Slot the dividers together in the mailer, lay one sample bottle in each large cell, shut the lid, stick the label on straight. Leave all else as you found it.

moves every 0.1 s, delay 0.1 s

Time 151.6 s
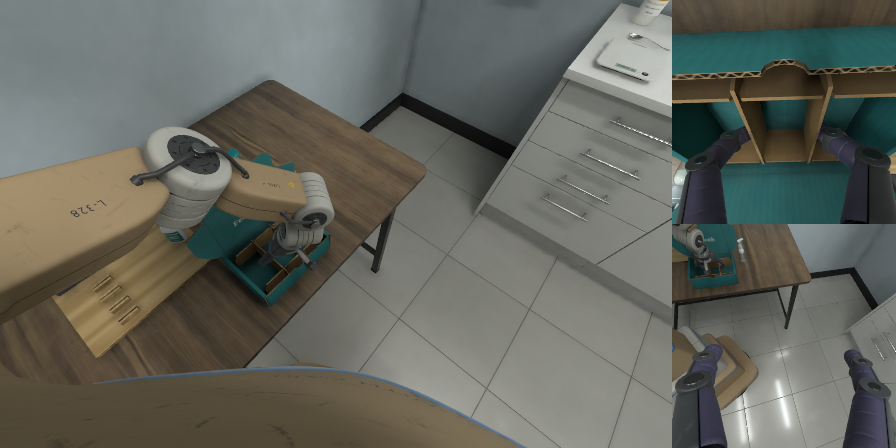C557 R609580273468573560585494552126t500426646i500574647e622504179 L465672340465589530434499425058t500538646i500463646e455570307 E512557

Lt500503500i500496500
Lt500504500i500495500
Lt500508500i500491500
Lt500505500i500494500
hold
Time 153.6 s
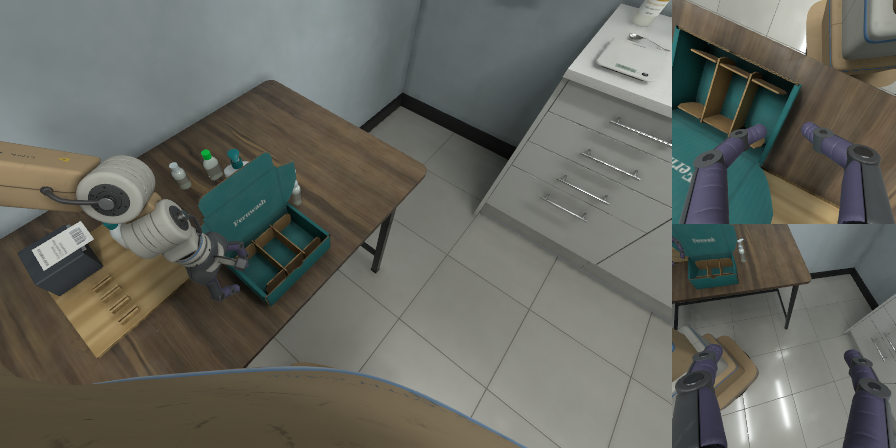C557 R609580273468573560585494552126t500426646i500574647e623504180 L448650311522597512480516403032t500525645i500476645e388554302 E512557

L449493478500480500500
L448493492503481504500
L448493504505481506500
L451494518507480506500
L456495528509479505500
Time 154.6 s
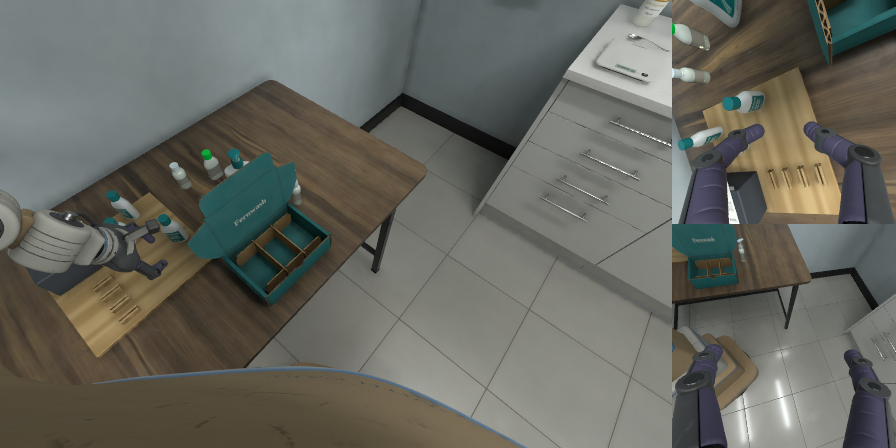C557 R609580274468573560585494552126t500426646i500574647e623504180 L405645326500590543554536424041t500529646i500471646e365545275 E512557

L489499528510474488500
L490500524509475487500
L493500521508477487500
L496501515506482489500e502508501
L498500509504488493500e500514493
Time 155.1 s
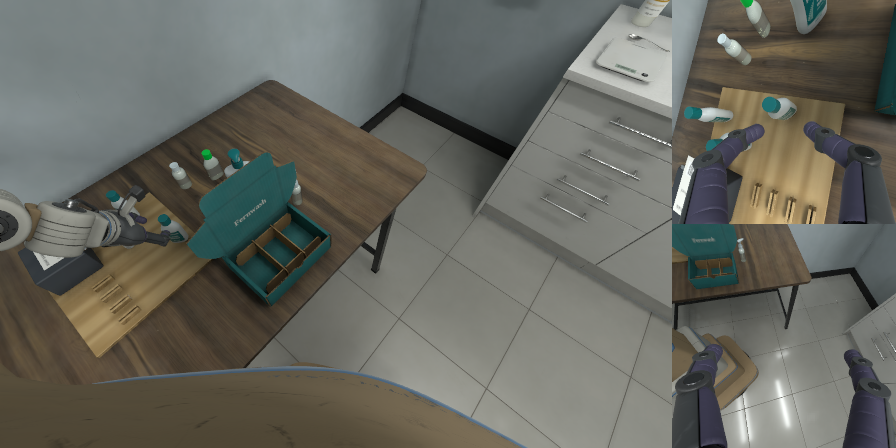C557 R609580274468573560585494552126t500426646i500574647e623504180 L400645340497583555588529462041t500529646i500471646e366547276 E512557

L498500505503492495500e498516487
L498500505503493495500e499518486
L498499505503493495500e500517487
L497500505502492495500e501518487
L498500508503489493500e503525484
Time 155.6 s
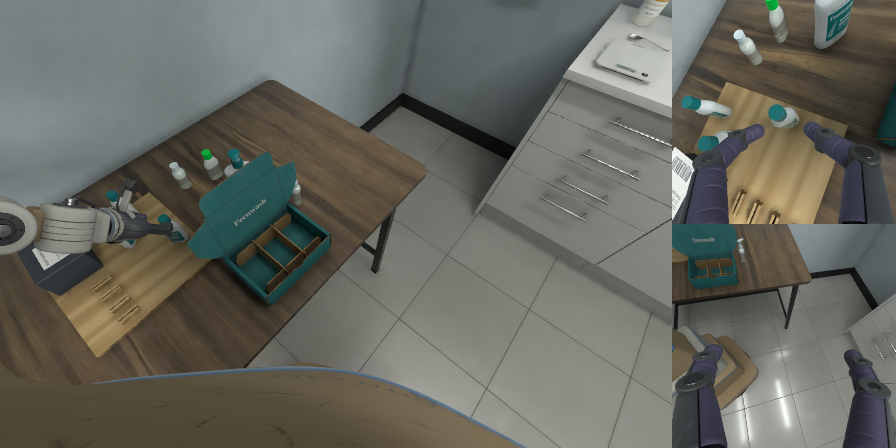C557 R609580274468573560585494552126t500426646i500574647e623504180 L399645344496581558595521477041t500529646i500471646e366555271 E512557

L498502511504485490500e507535479
L495504511504483488500e511539477
L495504510503484489500e513536480
L497504507503486490500e514530486
L499502504502491494500e509518492
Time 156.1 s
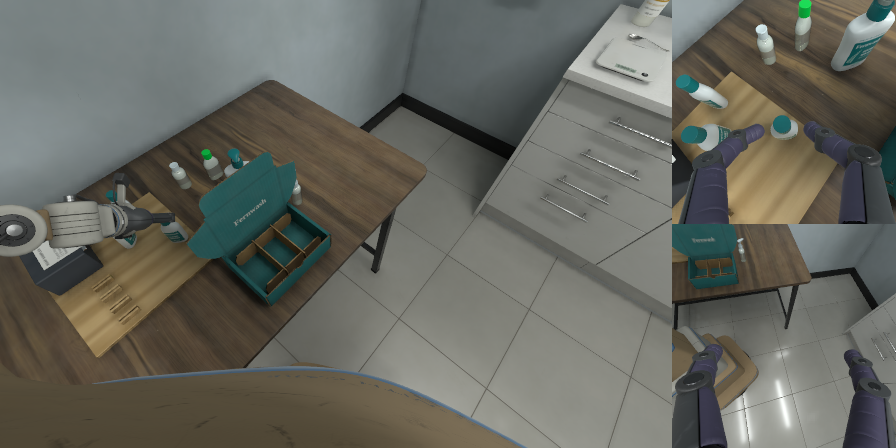C557 R609580274468573560585494552126t500426646i500574647e623504180 L398648349495579561600504503041t500529646i500471646e370571262 E512557

hold
hold
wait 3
L501498499
hold
hold
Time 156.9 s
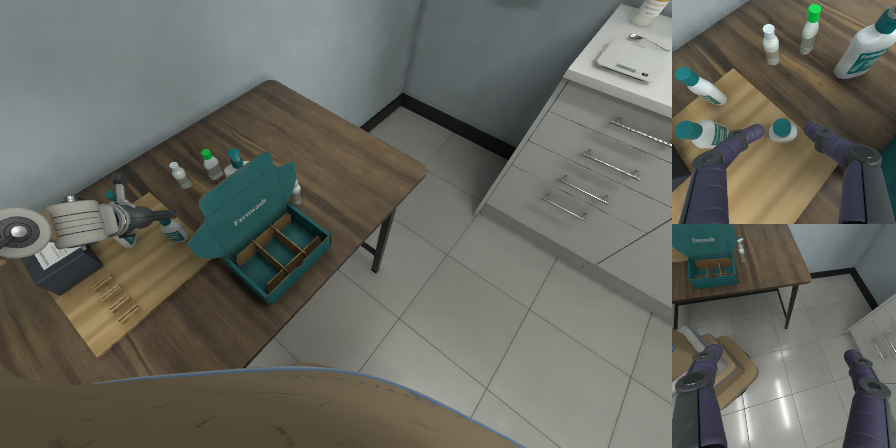C557 R609580274468573560585494552126t500426646i500574647e623504180 L397648350495579561600500508041t500529646i500471646e372576260 E512557

L499501499
L498509500e507510497
L497518502e513519495
L497520503e516522495
L498517503e515520496
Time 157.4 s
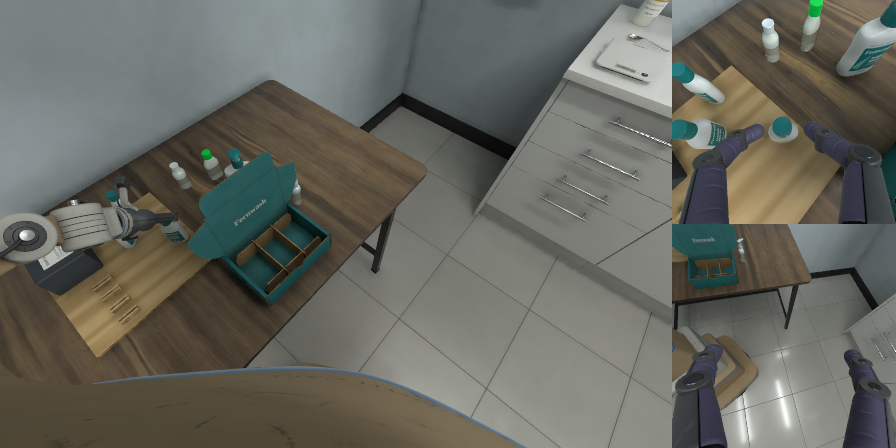C557 R609580274468573560585494552126t500426646i500574647e623504180 L397652351495579561600500508041t500529646i500471646e375580259 E512557

L499509502e510512498
L500503501
hold
Lt500495500i500505500
hold
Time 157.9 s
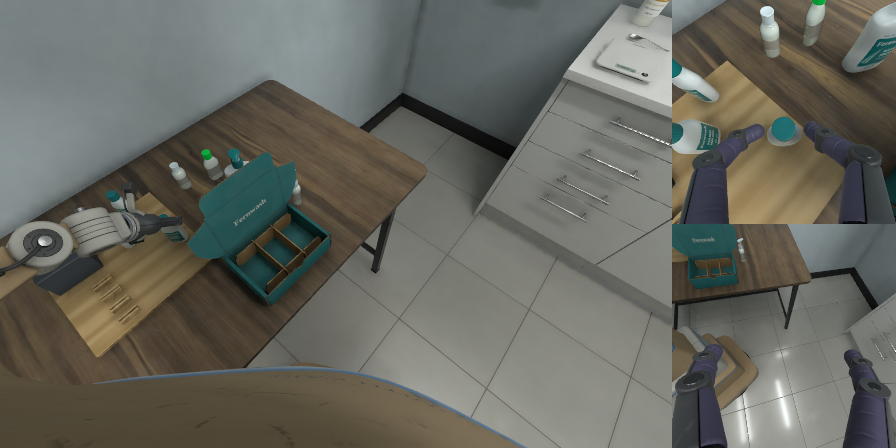C557 R609580274468573560585494552126t500426646i500574647e623504180 L397658352495579561600500508041t500529646i500471646e379585258 E512557

Lt500495500
Lt500495500i500505500
Lt500495500
Lt500495500i500504500
Lt500495500i500504500
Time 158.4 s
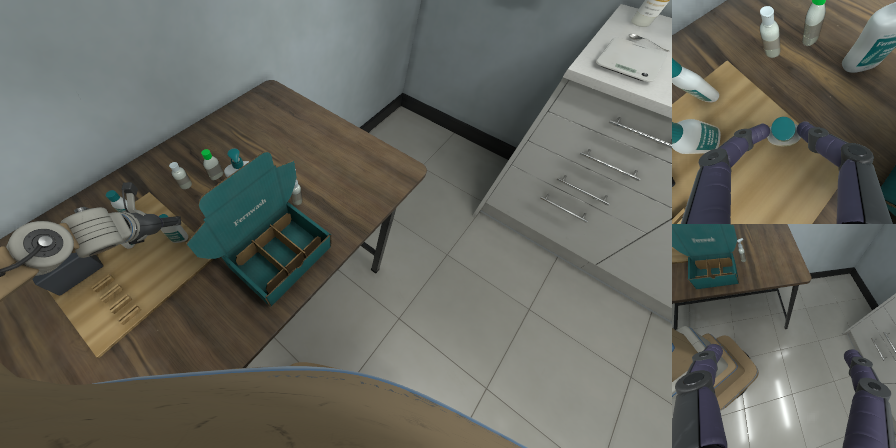C557 R609580274468573560585494552126t500426646i500574647e623504180 L397658352495579561600500508026t500521646i500478646e379585257 E512557

Lt500495500i500504500
Lt500499500i500501500
Lt500489495i500517493
Lt500478489i500532484
Lt500471483i500542474
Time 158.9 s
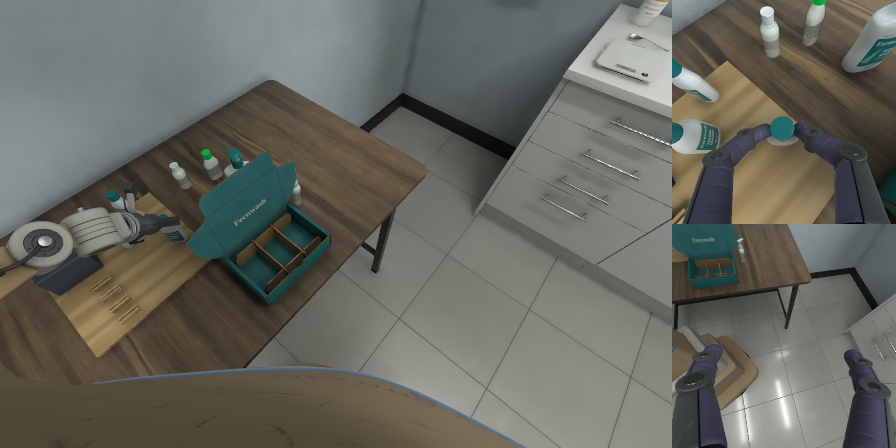C557 R609580274468573560585494552126t500426646i500574647e623504180 L397657352495579561600500508020t500517646i500481646e379585258 E512557

Lt500472484i500541475
hold
hold
L500489497500502501500t500473485e498499496
L502480493499504503500e497498493
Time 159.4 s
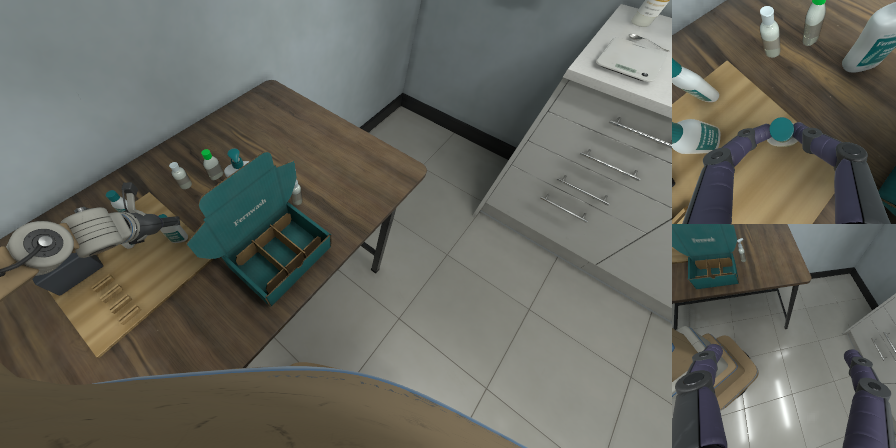C557 R609580274468573560585494552126t500426646i500574647e623504180 L397658352495579561600500508017t500515645i500482646e379585257 E512557

L504479486497508507500e497499489
L507483479495513511500e495496490
L511491471494518514500e491490491
L514496467493521516500e488485494
L518500463492524517500e488485496
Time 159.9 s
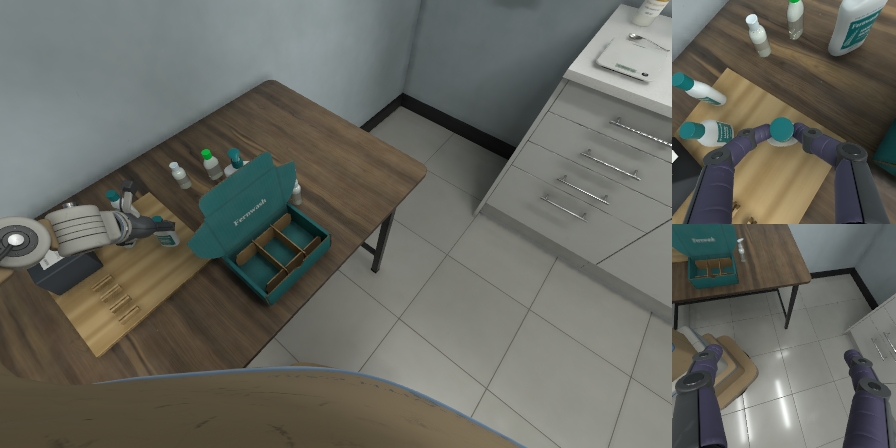C557 R609580274468573560585494552126t500426646i500574647e623504180 L399650344494581558598514490017t500515645i500482646e376582253 E512557

L520501463492525516500e490487497
L523501462493526515500e492489497
L527500462494527514500e494491497
L532499463494527513500e498497500
L537496466495528512500
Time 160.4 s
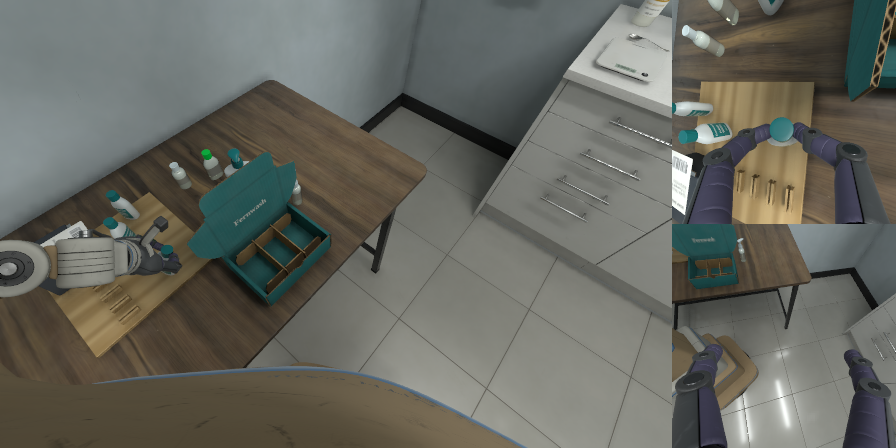C557 R609580274468573560585494552126t500426646i500574647e623504180 L411650325494586550576536446017t500515645i500482646e371576250 E512557

L542493472497528510500
L549490477499529509500
L553488487501528508500
L556487497503528509500e541544500
L556487511504526511500e560555495
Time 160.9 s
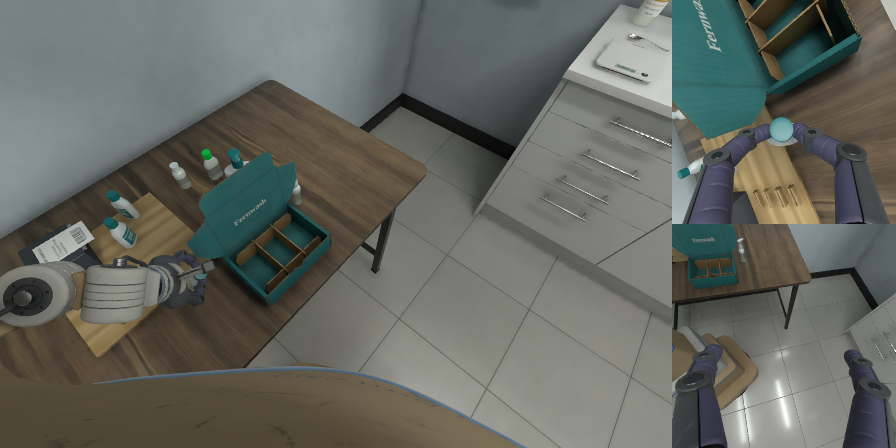C557 R609580274468573560585494552126t500426646i500574647e623504180 L434647311502588548532545416017t500515645i500482646e376583252 E512557

L554490523504523513500e567549507
L550496533502520516500e568536526
L546500540500519518500e566524541
L543504542496518521500e569513548
L540507540493517523500e567501550
